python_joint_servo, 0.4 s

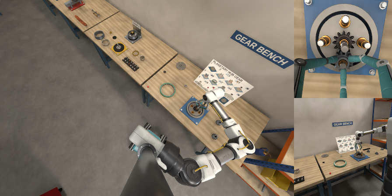R joints 74 40 -90 94 76 -80 1, 608 -195 67, 1 0 -100, 58 81 0, 26, tips 0 -20 198, 17 10 199, -16 10 199. Torso joints 475. Base. Camera 23 26 1125, 29 22 -93, 60 -80 -1
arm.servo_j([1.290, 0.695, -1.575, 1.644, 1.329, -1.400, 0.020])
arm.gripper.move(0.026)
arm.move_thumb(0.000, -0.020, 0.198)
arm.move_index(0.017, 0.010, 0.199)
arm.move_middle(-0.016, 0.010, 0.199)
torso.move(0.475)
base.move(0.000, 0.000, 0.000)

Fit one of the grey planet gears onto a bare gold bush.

arm.servo_j([1.305, 0.701, -1.567, 1.649, 1.347, -1.425, 0.015])
arm.move_thumb(0.000, -0.021, 0.198)
arm.move_index(0.018, 0.010, 0.199)
arm.move_middle(-0.017, 0.010, 0.199)
